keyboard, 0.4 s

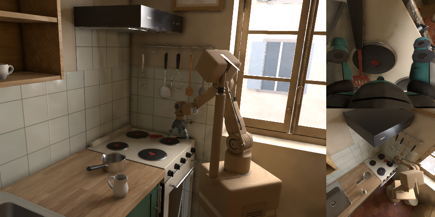R 137 657 1837, -3 100 -3, -19 -4 -98, 133, tips 0 -80 120, 70 40 120, -70 40 120. Camera 1628, 1 24 97, 100 -4 0

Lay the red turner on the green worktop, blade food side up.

> d2 f17 w6 x1
